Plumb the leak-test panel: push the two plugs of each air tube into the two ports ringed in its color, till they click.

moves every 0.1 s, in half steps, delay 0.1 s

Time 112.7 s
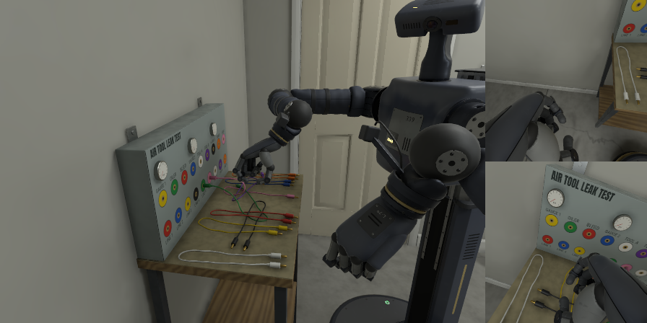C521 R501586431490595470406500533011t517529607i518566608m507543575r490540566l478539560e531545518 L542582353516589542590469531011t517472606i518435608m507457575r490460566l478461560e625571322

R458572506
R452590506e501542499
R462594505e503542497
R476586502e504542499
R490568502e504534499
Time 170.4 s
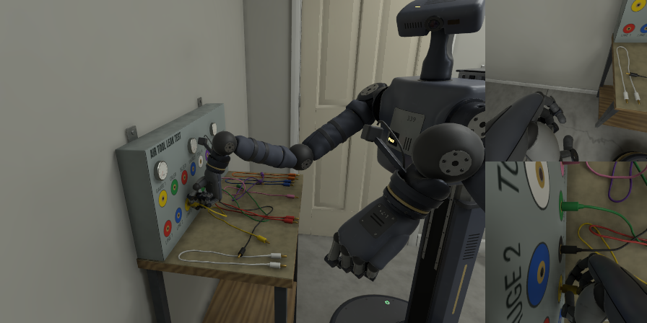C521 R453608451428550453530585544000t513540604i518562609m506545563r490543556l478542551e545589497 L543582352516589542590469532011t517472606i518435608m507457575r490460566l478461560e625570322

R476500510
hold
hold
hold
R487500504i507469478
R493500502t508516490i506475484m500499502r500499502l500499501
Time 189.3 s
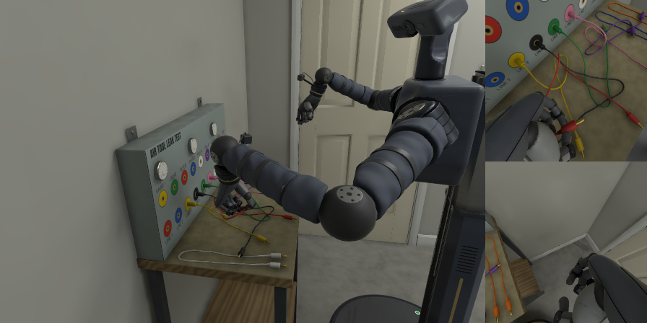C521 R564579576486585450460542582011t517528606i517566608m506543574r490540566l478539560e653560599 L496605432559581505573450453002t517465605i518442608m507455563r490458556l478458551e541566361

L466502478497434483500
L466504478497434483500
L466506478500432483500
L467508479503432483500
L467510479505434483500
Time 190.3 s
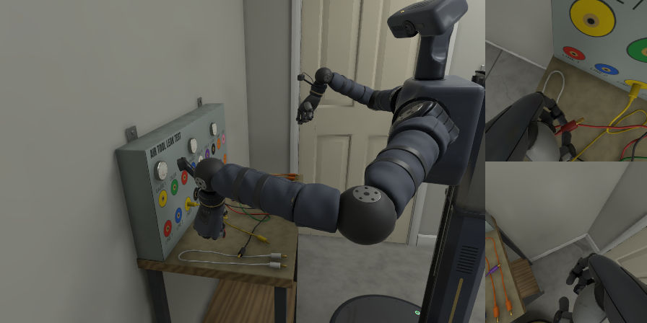C521 R564579576486585450460542582011t517528606i517566608m506543574r490540566l478539560e653560599 L476609424527559576552424540002t517465605i518442608m507455563r490458556l478458551e546564355

L457510486514432491500
L455510489515434493500
L450508494515436493500
L450506499514442494500
L458504503511458497500
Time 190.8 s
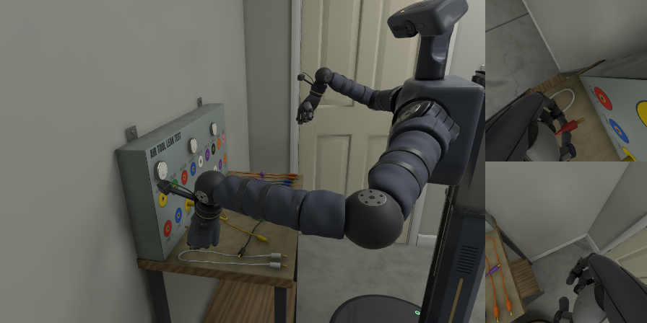C521 R564579576486585450460542582011t517528606i517566608m506543574r490540566l478539560e653560599 L461611422480547586518415550002t517465605i518442608m507455563r490458556l478458551e547565355

L470502505507474498500
L486500503503488500500
hold
L500500500
hold
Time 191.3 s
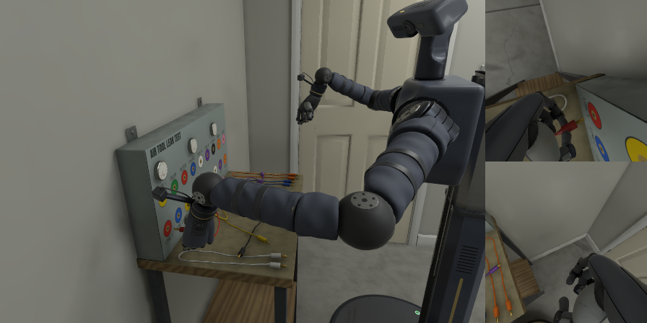C521 R564579576486585450460542582011t517528606i517566608m506543574r490540566l478539560e653560599 L457611422470544585511414549002t517465605i518442608m507455563r490458556l478458551e546567357

L499500501t503489495i503512492r500499500
L493500502500504500500
L490498502501506501500
L487498502
L489500503
L490500502
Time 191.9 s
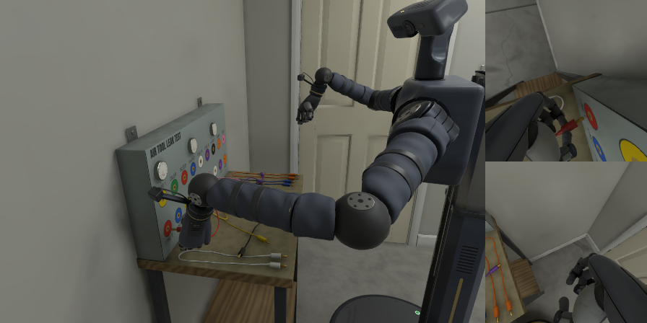C521 R564579576486585450460542582011t517528606i517566608m506543574r490540566l478539560e653560599 L455611423473543586513413548002t518465605i519443607m507455563r490457556l478458551e544568359

L493500502
hold
hold
L500500500500502503500
L499500501500504506500
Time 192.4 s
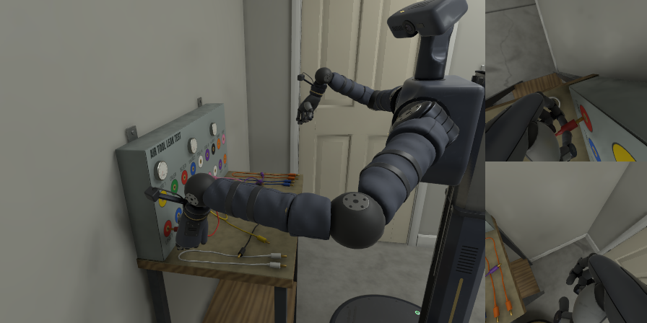C521 R564579576486585450460542582011t517528606i517566608m506543574r490540566l478539560e653560599 L453611423473543586514413548002t518465605i519443607m507455563r490457556l478458551e543569359

L496500501500502506500
L496500501
L493500502
L492500503
L493500502
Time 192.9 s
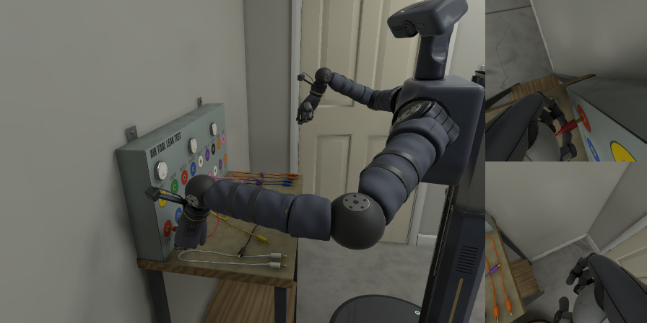C521 R564579576486585450460542582011t517528606i517566608m506543574r490540566l478539560e653560599 L452611423473542586517414548002t518465605i519443607m507455563r490457556l478458551e543569360

L493500502t502488495i503513492
Lt502485493i503515490
Lt503482491i504518488
L494498500t504480489i505520486
Lt505478487i505522483
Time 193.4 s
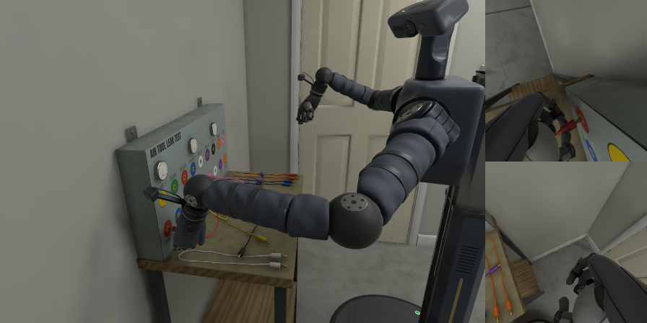C521 R565579576486585450460542582011t517528606i517566608m506543574r490540566l478539560e653560599 L452611423472543586517414548001t517464605i519443607m507455563r490457556l478458551e543569361

Lt505476485i506524481
L494496497
L493492493501498501500
L491490489
L491490489500496503500
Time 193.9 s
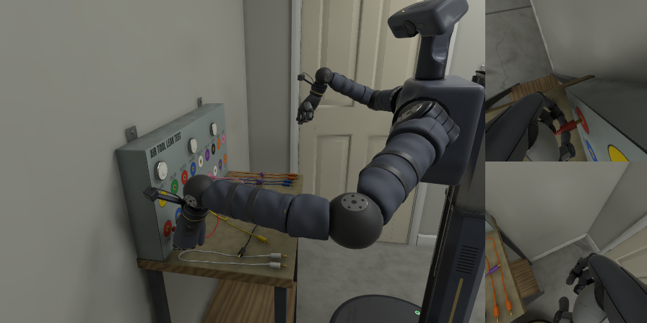C521 R565579576486585450460542582011t517528606i517566608m506543574r490540566l478539560e653560599 L452611423472542586516414548000t517464605i519443607m507455563r490457556l478458551e543569360

L490490493500484503500
L489490497501472501500
L484488502500470500500e497490500
L480488503500472500500
L476488502t506475482i506526480
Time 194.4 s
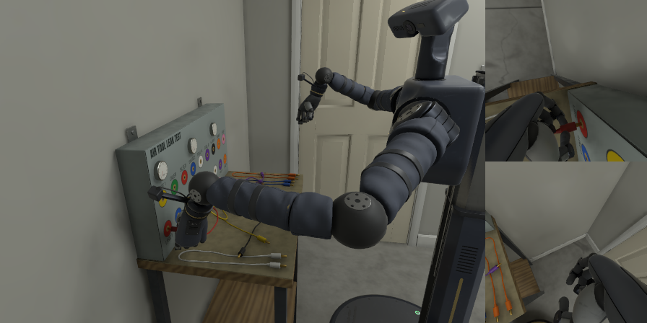C521 R565579576486585450460542582011t517528606i517566608m506543574r490540566l478539560e653560599 L450609422457543579507414550000t516464605i518442608m507455563r490457556l478458551e543568360

L479490505500496500500
L476488505500502500500
L473488505501504501500
L473490505
R496502501 L472492506
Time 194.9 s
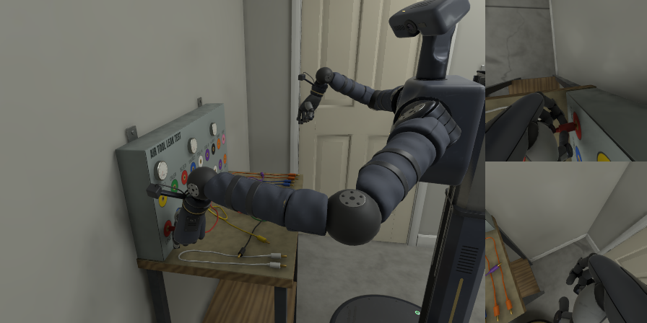C521 R565579576486585450460542582011t517528606i517566608m506543574r490540566l478539560e653560599 L448609422456544578504414551000t514462604i518441608m507455563r490457556l478458551e541568362

L470492507
L470492507
hold
hold
L486494503501500501500t508479487i506525482m500500501r500500501l500500501
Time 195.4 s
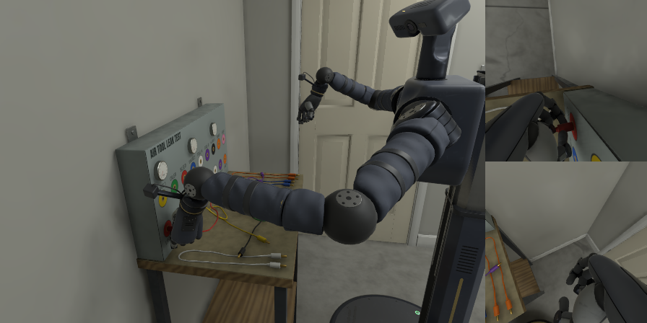C521 R565579576486585450460542582011t517528606i517566608m506543574r490540566l478539560e653560599 L447609422456544578504414551000t513462603i518440608m507455563r490457556l478458551e541569363

L493496502500500500500t506490496i503514491m500501505r500500503l500500503
L499498499t505504502i500500498m500502510r500504506l501502506
L504498499499502501500t504509503i499494500m500500508r500503508l501503507
L510490493497506500500t504510502i499493500m500500506r500502508l501502505
L524484493492512500500t502508502i499494500m500501504r500500506l501501503
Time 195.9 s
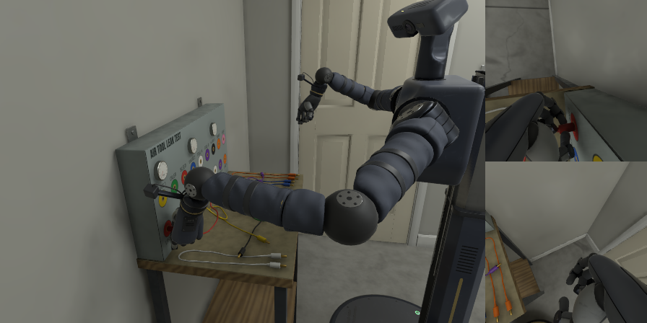C521 R565579576486585450460542582011t517528606i517566608m506543574r490540566l478539560e654560599 L448609422456545578504414551006t517468606i518437608m507456571r490460563l479461557e542568361

L550472515482526502500t500503500i499498500m500500502r500500504l500500502
L571464547473538502500t499500500m500500501r500500501l500500501
L575466581470542505500i500503500r500500499
R503500503 L581474615473542505500i501510497
L578472632476538507500i501513497
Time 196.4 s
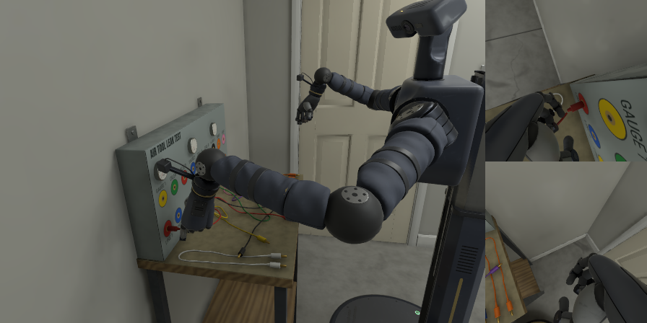C521 R563579575487586450460542582011t517528606i517566608m506543574r490540566l478539560e653560599 L462603432478560577523427564014t517472606i517430609m507456574r490460567l479461560e540565362

L564478624477536509500i501506498e456508560
L552490615480534509500i500504499e454506567
L550494613480534509500e454508578
L555494615480534512500i500501500e457508587
L560492619480534514500e462506591
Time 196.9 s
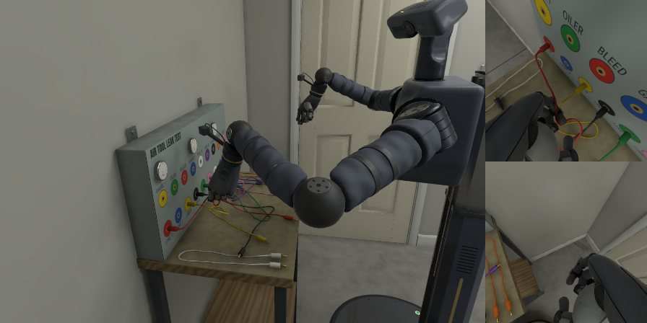C521 R564579576486585450460542582011t517528606i517566608m506543574r490540566l478539560e653560599 L479599464496574567551444565011t517472607i518436607m507456574r490460566l479461560e528568381

L561496624480534514500i500501500e463502601
L561500629482536516500
L563502634483538517500m499500500
R504500507 L570504643485540519500i501512498
R509502511 L567510638483536520500i501507499e490496619
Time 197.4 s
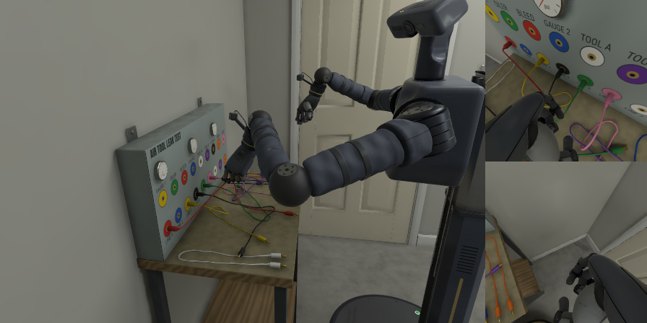C521 R564579575487586450460542582011t517528606i517566608m506543574r490540566l478539560e653560599 L494600494504584553577463553012t517472606i517434608m506456574r490460566l479461560e521569409

L557514619486534520500i500500501e500494609
R496498493 L549520604488532521500e507492599
L549528601489534523500i499498500
R497500497 L551538603490534524500i500499500
L548548597492534523500
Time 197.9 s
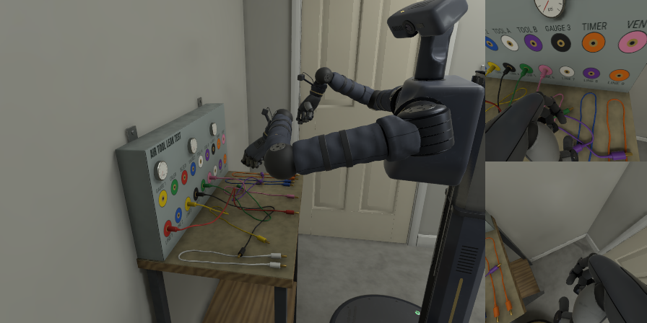C521 R564579576486585450460542582011t517528606i517566608m506543574r490540566l478539560e653560599 L509606526501591540595487528011t517472606i517435608m506456574r490460566l479461560e524568437

R503500503 L535552567493528518500e520512551
L516546532497518514500e512510522
L503526508500510506500
L500510500
hold
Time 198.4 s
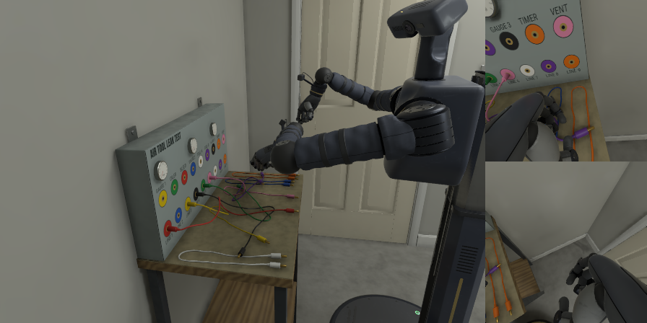C521 R564579576486585450460542582011t517528606i517566608m506543574r490540566l478539560e653560599 L515616539496593536600500510012t517472606i518435608m506456574r490460566l479461560e527570444

hold
hold
hold
L499510504501498501500
L499520513
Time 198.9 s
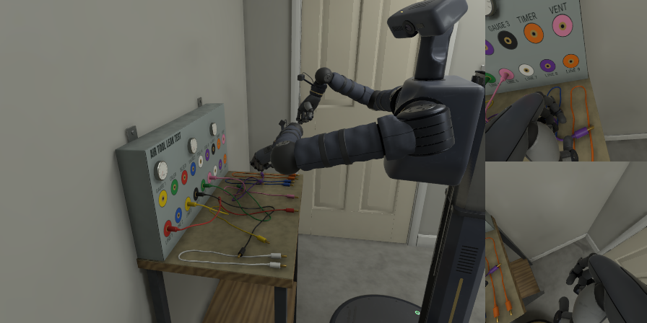C521 R564579576486585450460542582011t517528606i517566608m506543574r490540566l478539560e653560599 L515616539496593536600500510012t517472606i518435608m506456574r490460566l479461560e527571445

L499532518
L497540517503498500500
L499536513
L500528506
L500520503
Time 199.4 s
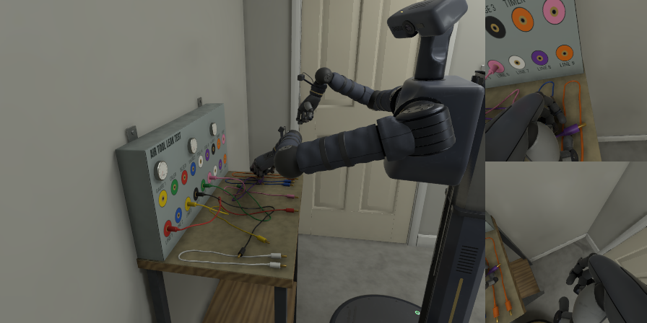C521 R564579576486585450460542582011t517528606i517566608m506543574r490540566l478539560e653560599 L515625543495592538599500511012t517472606i518435608m506456574r490460566l479461560e530576448

L499516501
L500510500
hold
hold
Li499499500
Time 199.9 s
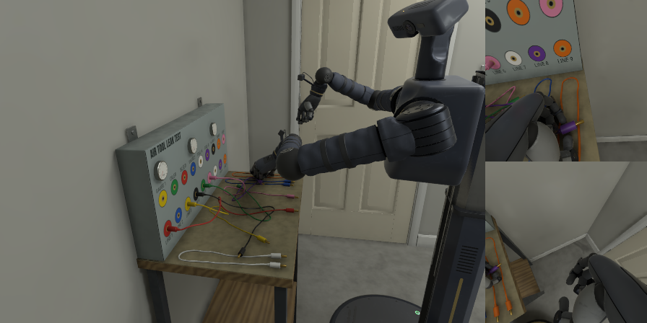C521 R565579576486585450460542582011t517528606i517566608m506543574r490540566l478539560e653560599 L515628543495592538599501511011t517472606i518435608m506456574r490460566l479461560e531577448

Lt500496500i500504500
Lt500495500i500505500
hold
Li501505500
Lt500498500i501505500
Li500500499
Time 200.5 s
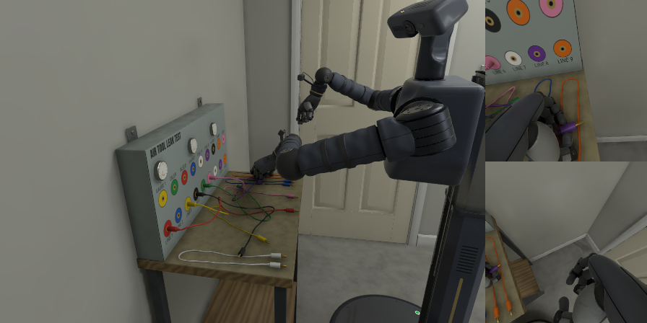C521 R565579576486585450460542582011t517528606i517566608m506543574r490540566l478539560e653560599 L514628543495592538599501511005t518467606i518438608m506457574r490460566l479461560e531577448

Lt500498500
Lt500493496i501510495m501500499r500499498l500500499
Lt502484491i503519490m501500497r500500497l501500497
Lt503478485i505524484r500500497
L501500499i505522485m500500497r500500497l501499497
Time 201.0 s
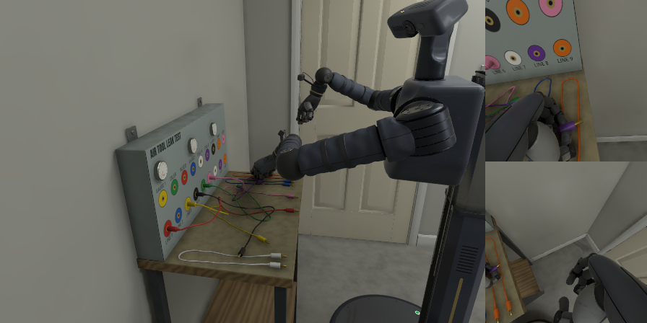C521 R565579576486585450460542582011t517528606i517566608m506543574r490540566l478539560e653560599 L514628543495592538599501511000t518464605i519442606m507456572r490460564l479461558e531577448

L501488501t503478486i504522485m500500497r500500497l501500497
L500476500500500500500i505523485m500500497r500500497e493484502
L500468500t502481488i504521487m500500497r500500497l500500498e492480500
L499470499t502485491i503517490m500500497r500499497l500500498e494484500
L500482500t502489493i503513492m500500497l500500498e497490500
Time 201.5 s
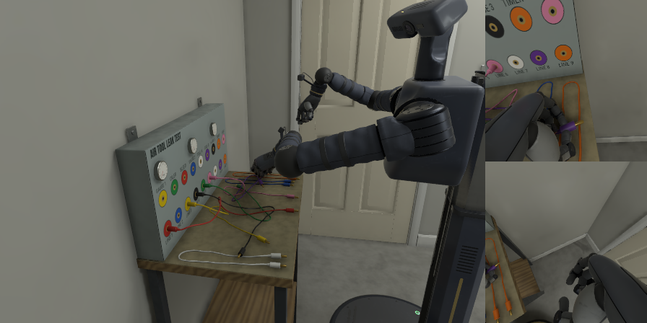C521 R564579576486585450460542582011t517528606i517566608m506543574r490540566l478539560e653560599 L515623543495592538599501511000t517464606i519442608m507456568r490460560l479461554e530573448

L500494500t501491494i502512493m500500497r500499497l500499498
Lm500500497
hold
Li502511494m500499498r499499499l500499499
L501498499
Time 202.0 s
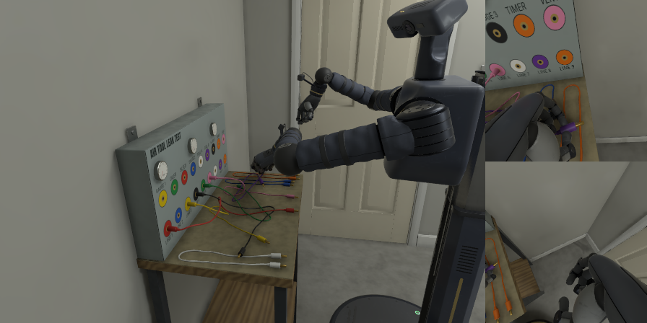C521 R564579576486585450460542582011t517528606i517566608m506543574r490540566l478539560e653560599 L515621543495592538599501511001t517465606i519443608m507456563r490459557l478459552e529573448

L508492494
L514486489r500498499l500499500
L521482484
L527478481
L529474481
